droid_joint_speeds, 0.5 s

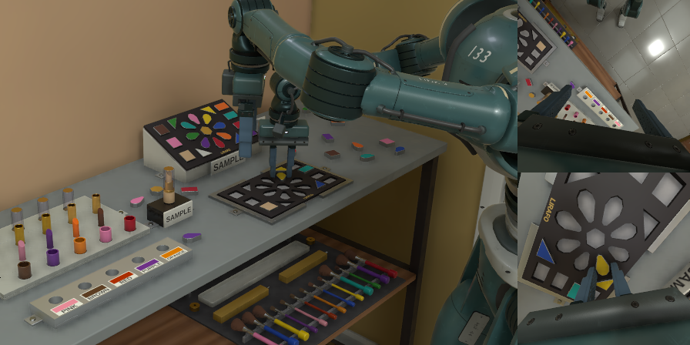R joints 30 62 -43 89 -114 80 -80, 429 -422 862, 1 1 -100, 99 13 1, 27. L joints 102 14 -92 82 -79 92 -112, 481 17 1125, 0 0 -100, 0 100 0, 110. Torso joints 479. Base. Camera 399 1348 1672, 4 -91 -42, -100 -6 3

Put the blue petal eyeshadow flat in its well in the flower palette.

[-0.05, 0.16, 0.06, 0.14, 0.10, 0.02, 0.12, 0.70, 0.00, 0.00, 0.00, 0.00, 0.00, 0.00, 0.00, 0.00, 0.000, 0.000, 0.000, 0.000]
